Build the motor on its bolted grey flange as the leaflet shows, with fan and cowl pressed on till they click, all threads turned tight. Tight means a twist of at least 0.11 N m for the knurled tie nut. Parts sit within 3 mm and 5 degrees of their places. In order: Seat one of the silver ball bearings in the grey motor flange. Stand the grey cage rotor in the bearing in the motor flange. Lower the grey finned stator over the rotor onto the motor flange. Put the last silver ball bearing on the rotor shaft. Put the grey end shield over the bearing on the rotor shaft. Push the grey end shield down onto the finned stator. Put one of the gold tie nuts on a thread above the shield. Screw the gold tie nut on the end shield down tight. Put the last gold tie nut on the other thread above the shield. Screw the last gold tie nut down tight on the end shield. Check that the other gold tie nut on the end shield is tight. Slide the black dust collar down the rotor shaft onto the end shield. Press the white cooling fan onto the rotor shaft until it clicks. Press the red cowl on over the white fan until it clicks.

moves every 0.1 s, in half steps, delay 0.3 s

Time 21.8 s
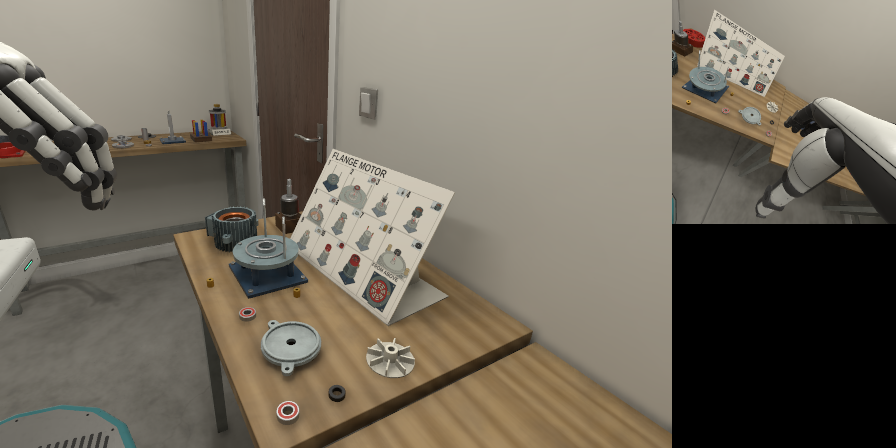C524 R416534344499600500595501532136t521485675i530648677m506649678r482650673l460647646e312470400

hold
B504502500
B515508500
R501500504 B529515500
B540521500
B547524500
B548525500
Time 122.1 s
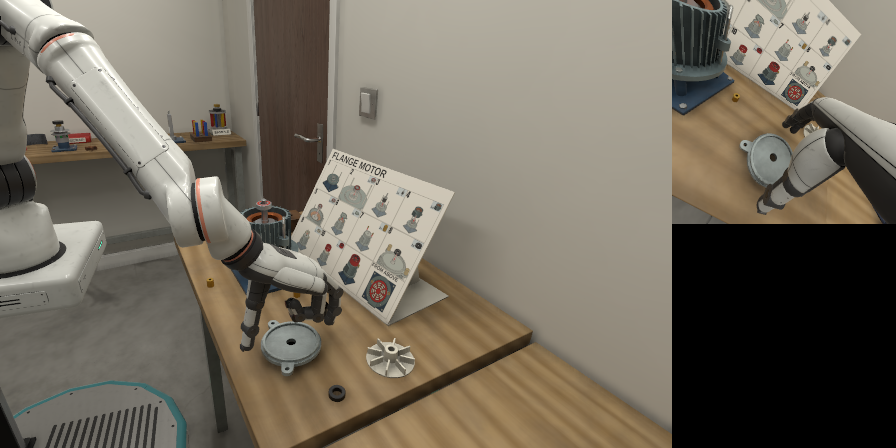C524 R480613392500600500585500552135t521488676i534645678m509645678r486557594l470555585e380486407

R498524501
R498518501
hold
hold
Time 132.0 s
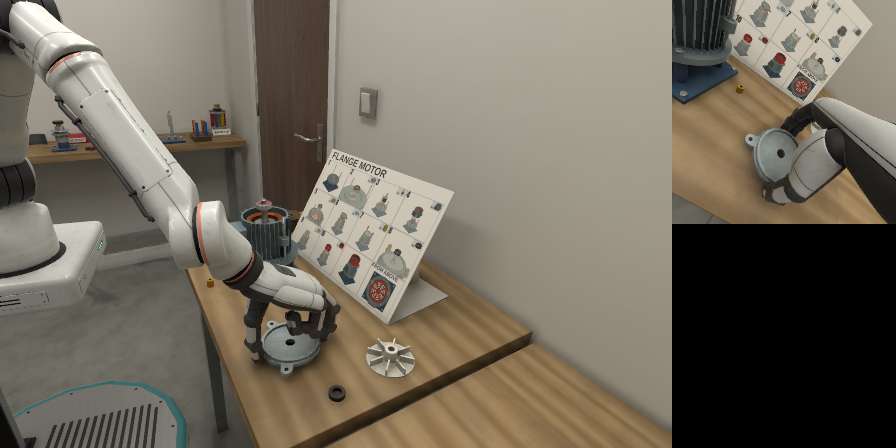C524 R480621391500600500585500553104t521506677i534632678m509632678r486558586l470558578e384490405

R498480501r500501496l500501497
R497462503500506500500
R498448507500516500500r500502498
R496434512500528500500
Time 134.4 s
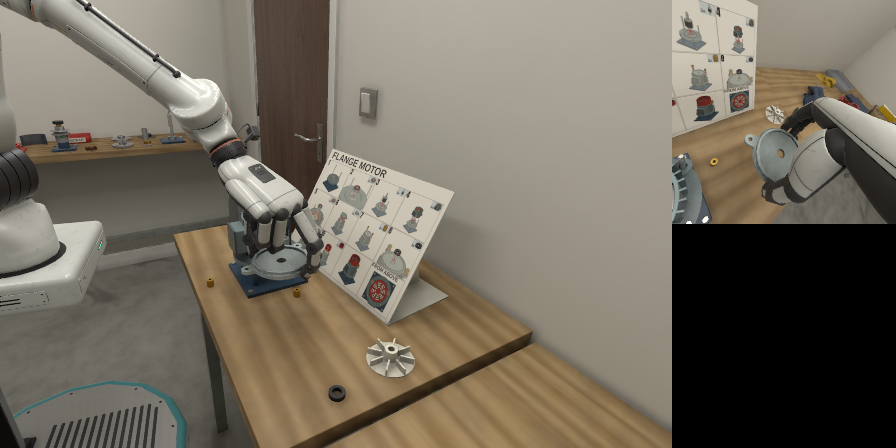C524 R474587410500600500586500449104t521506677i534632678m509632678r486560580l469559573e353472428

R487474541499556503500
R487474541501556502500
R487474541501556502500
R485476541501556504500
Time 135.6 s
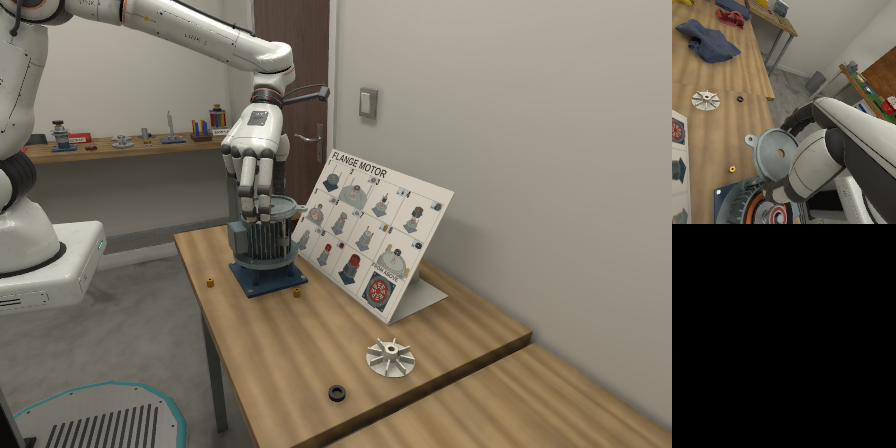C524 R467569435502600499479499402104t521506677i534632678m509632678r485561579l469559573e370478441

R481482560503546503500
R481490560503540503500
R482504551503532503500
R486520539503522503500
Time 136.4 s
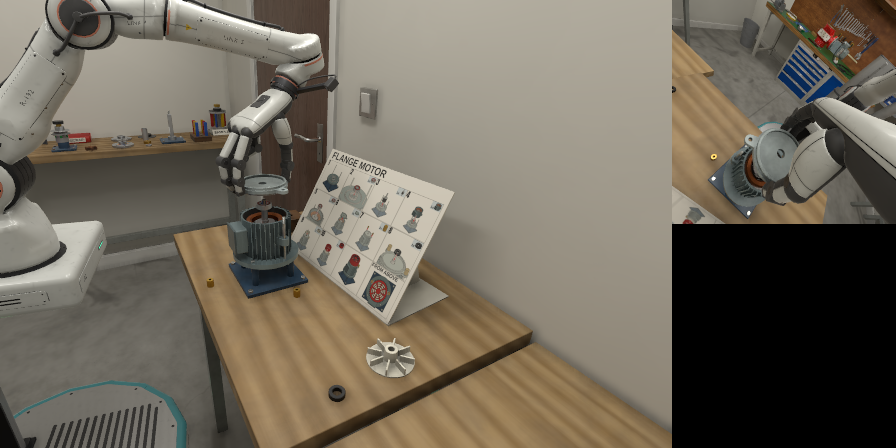C524 R460566457500600498426499432104t521506677i534632678m509632678r485561579l469559573e384488449

R497500499
hold
hold
hold
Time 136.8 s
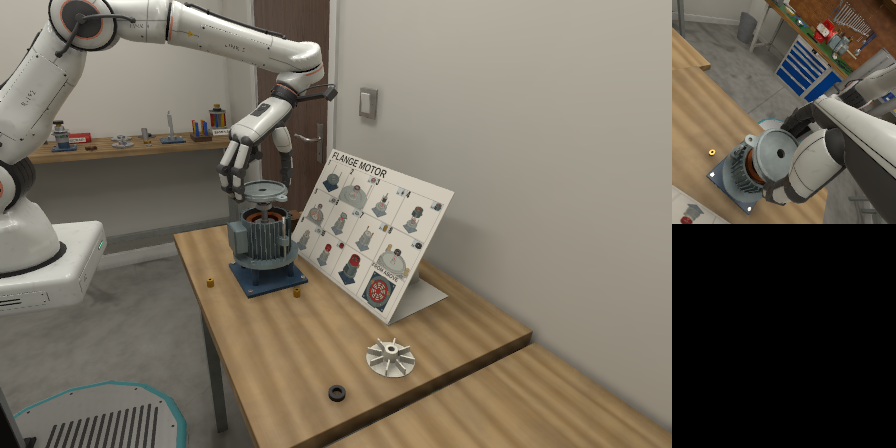C524 R460570458500600499425500433104t521506677i534632678m509632678r485561579l469559573e385488449

hold
R499496496
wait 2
R497498499
hold
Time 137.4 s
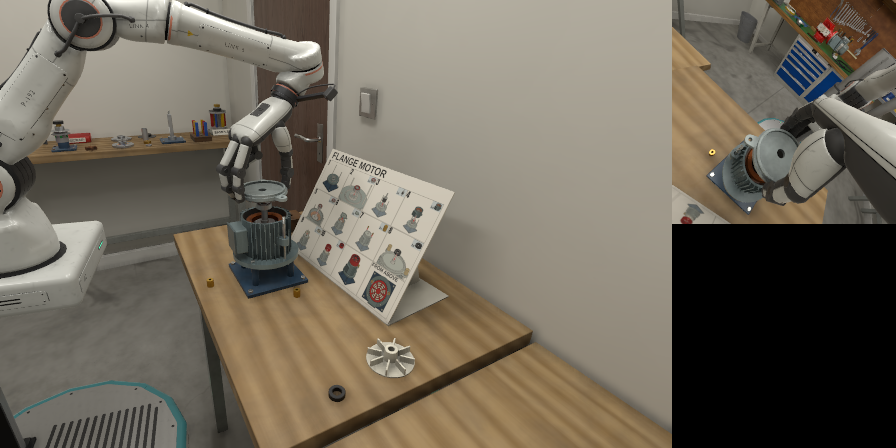C524 R460569458500600500425500433104t521506677i534632678m509632678r485561579l469559573e385488449

hold
R499500498
R501504497498500501500
R501506496499502503500
R501504496
R501504496
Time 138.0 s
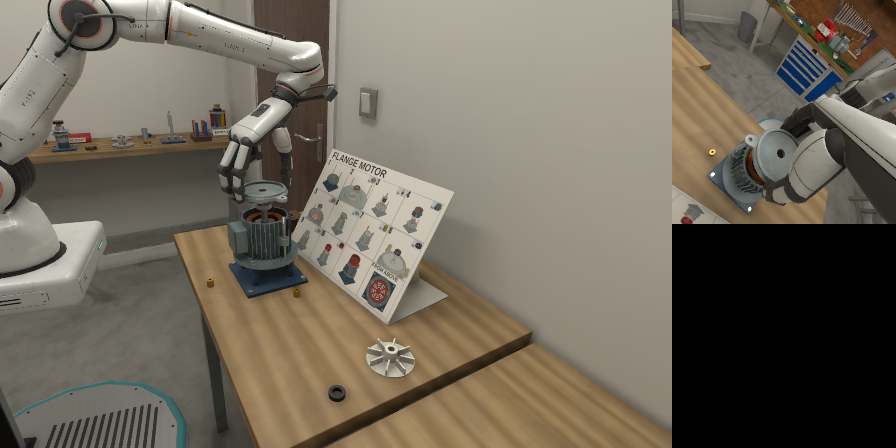C524 R460570458500600500425500433104t521506677i534632678m509632678r485561579l469559573e385488449

R499506498
R497508499
R497508499
R497506499
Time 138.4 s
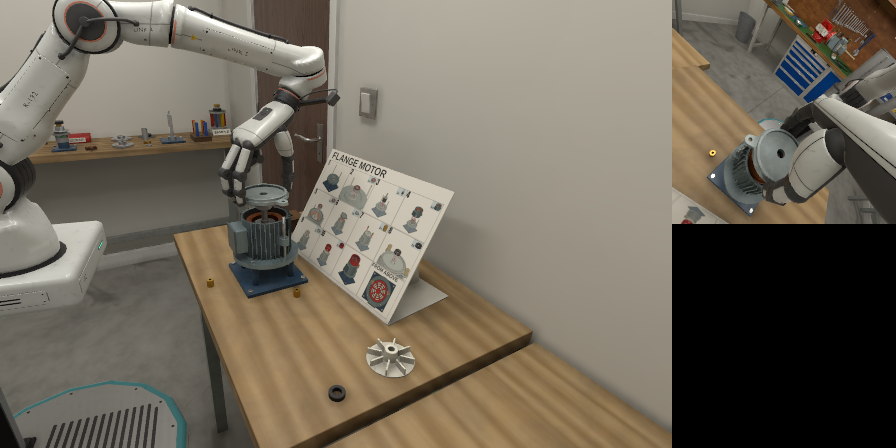C524 R460572457499600499425499434104t521506677i534632678m509632678r485561579l469559573e386489449

R497506499
R499506498
R499506498
R497506499
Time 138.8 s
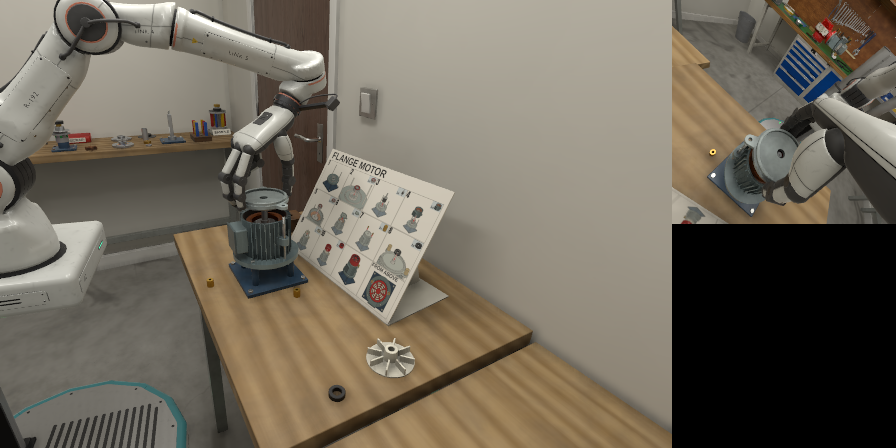C524 R460574457499600499425499434104t521506677i534632678m509632678r485561579l469559573e387490449

R497508499
R499496498
hold
Rt502526499m500486500
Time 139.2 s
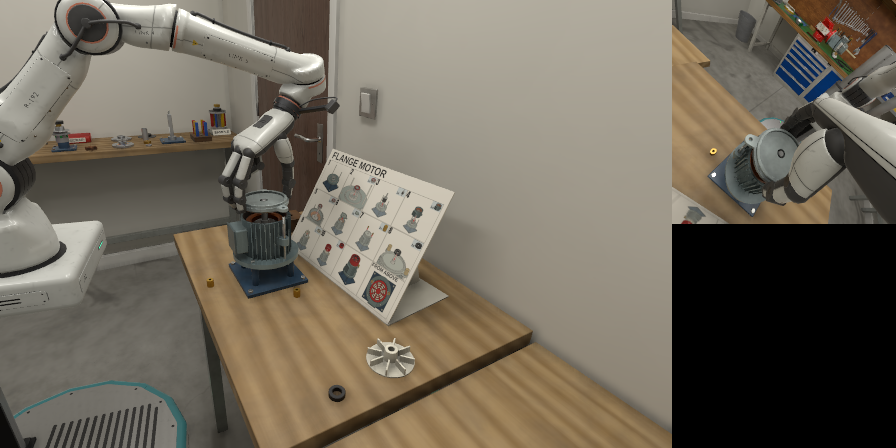C524 R460576457499600499425499434104t521506677i534632678m509632678r485561579l469559573e387490449

hold
R497496499
hold
R497498499t501518500i499491501m500490500
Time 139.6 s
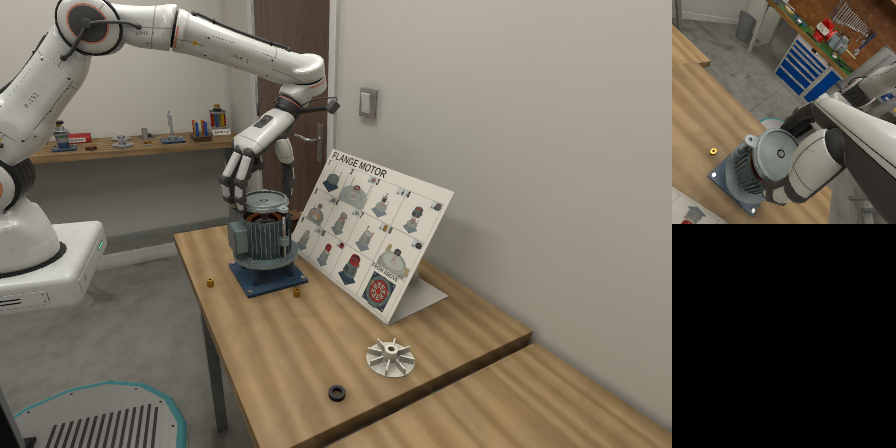C524 R460576457499600499425499434104t521506677i534632678m509632678r485561579l469559573e387490449

Rt500505500i500497500m500497500
Rt500499500i500501500m500501500
Rt500499500i500501500m500501500
Rt500499500i500502500m500502500
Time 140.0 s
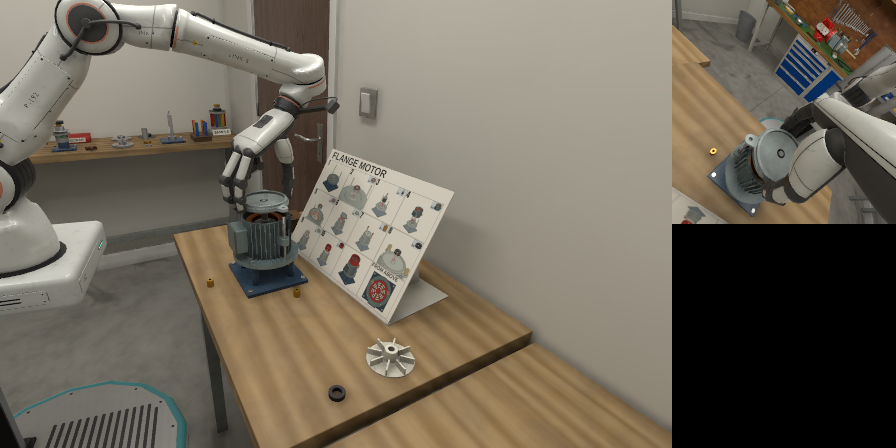C524 R460576457499600499425499434105t521506677i534632678m509632678r485561579l469559573e387490449

Rt500498500i500502500m500503500
Rt500492500i500506500m500506500r500499502l500499502
Rt500486500i500511500m500511500r500498506l501497504
Rm500508500r500498505l502496506
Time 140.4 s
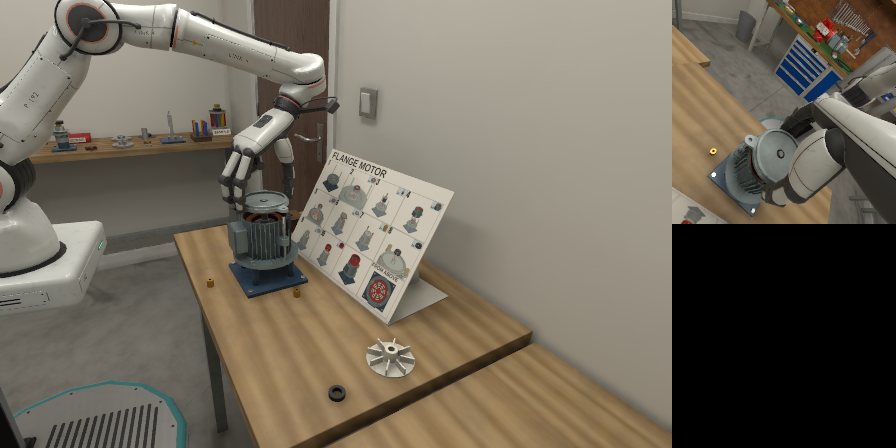C524 R460575457499600499425499434109t521504676i534635678m509634678r485561579l469559573e387490449

Ri500502500m500503500r500498509l501498507
R497496499
R497484499r500499507l500500505
R497472499i500505498r500500503
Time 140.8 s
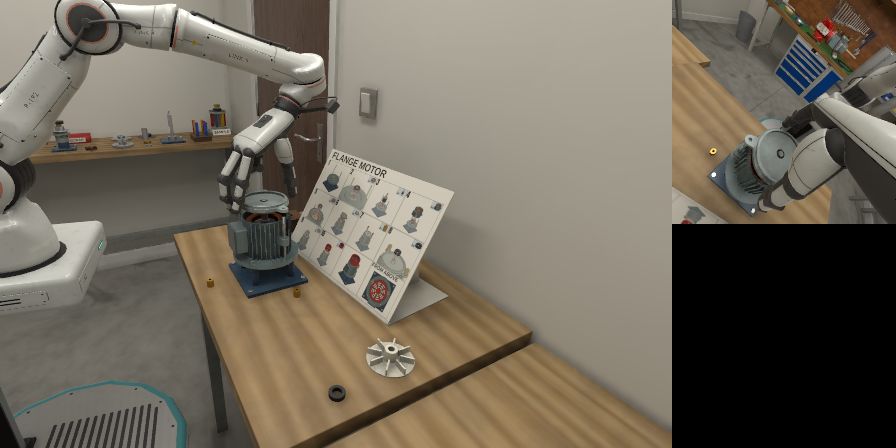C524 R460575457499600499425499434134t521490676i534646678m509645678r486559585l470556578e387490449

R497468499r500500503l501500502
R499472498i500505498l501500501
R499484498
hold
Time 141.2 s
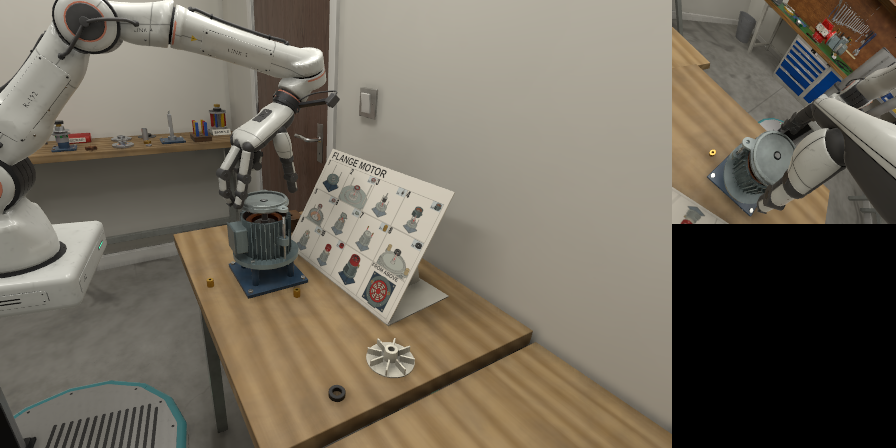C524 R460572457499600499425499434131t521489676i533639680m509644678r486557592l469555583e386489449

hold
R497498499
Rt500504500m500498500
Rt500510500i501501498m500492500
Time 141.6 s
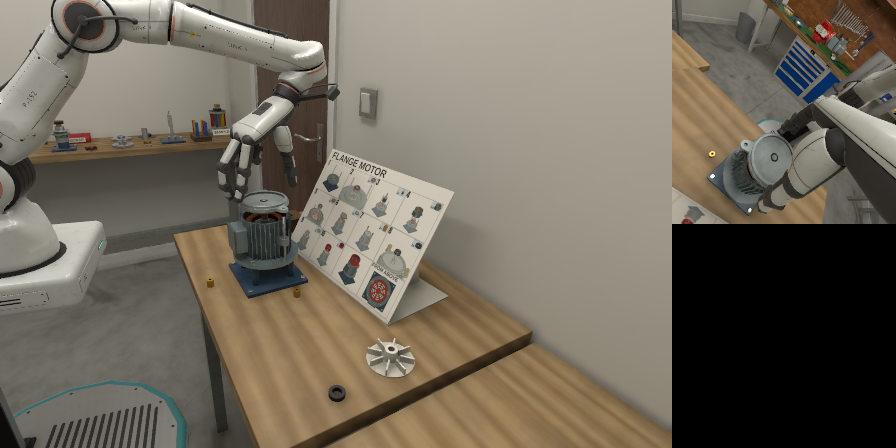C524 R460569457499600499425499434130t521489676i533638680m509644678r486557594l470555584e386489449

Rt500512500i501497498m500489500
Rt500511500m500489500
Rt500512500i500493499m500489500
Rt500512500i500490500m500489500
Rt500511500i500489500m500488500
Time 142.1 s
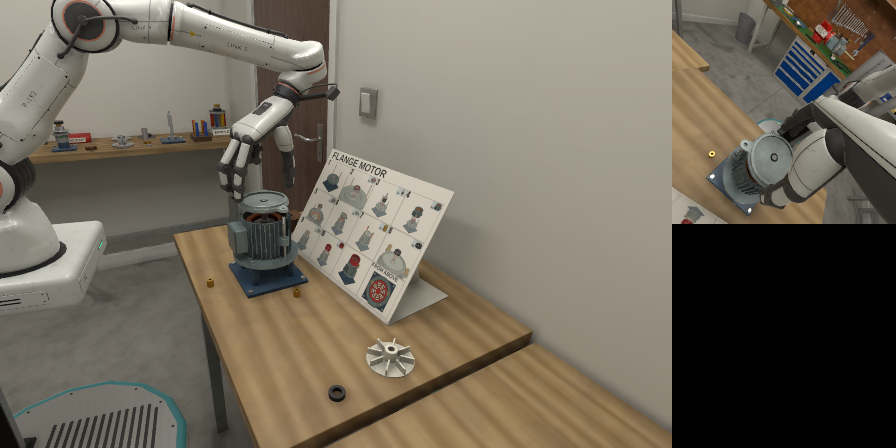C524 R460569457499600499425499434116t521499677i534637679m509636678r486557594l470555584e386489449

Rt500510500i500489500m500488500
Rt500509500i500490500m500488500
Rt500509500i500489500m500488500
Rt500509500i500489500m500487500
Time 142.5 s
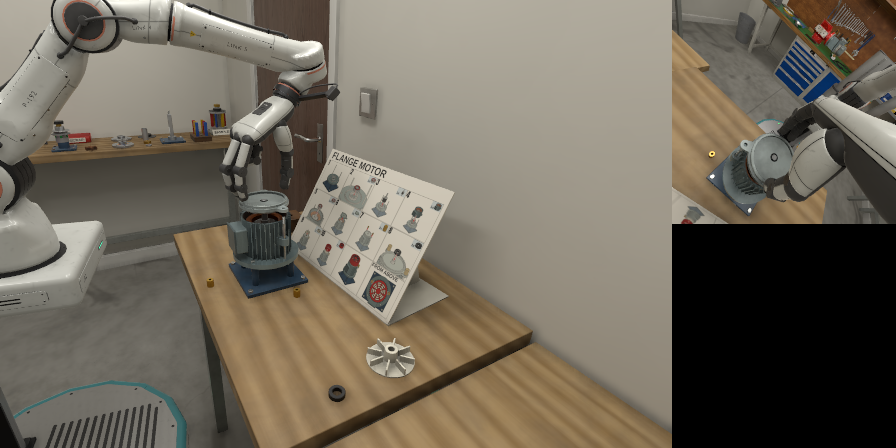C524 R460569457499600499425499434086t521514677i534624678m509620678r486557594l470555584e386489449

Rt500509500i500488500m500494500
Rt500509500i500488500m500494500
Rt500501499i500498499m500497499r500500499
Rt501509498i499495499m500491498r500500497l500501498
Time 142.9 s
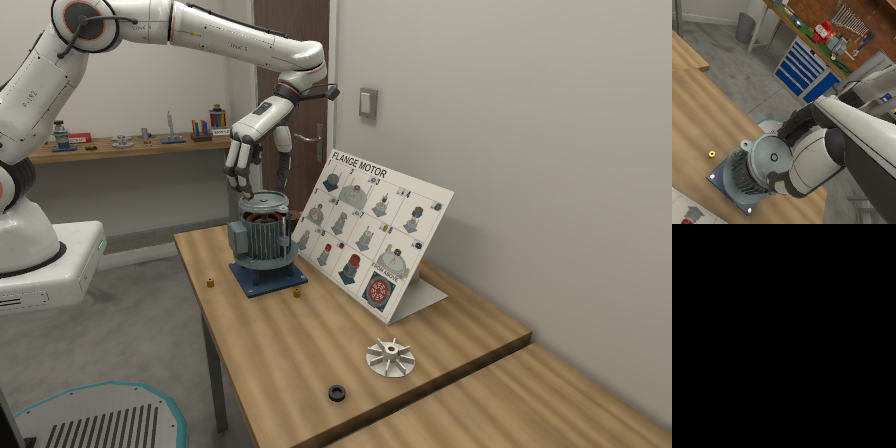C524 R460569457499600499425499434064t521524677i534612678m508606678r486557594l470555584e386489449

Rt500502500i500498500m501499500r500499500l500500501
Rt500507499i500494499m500497499r500500499l501500499
Rt500498501i501500500m500503501r500500502l501499501
hold
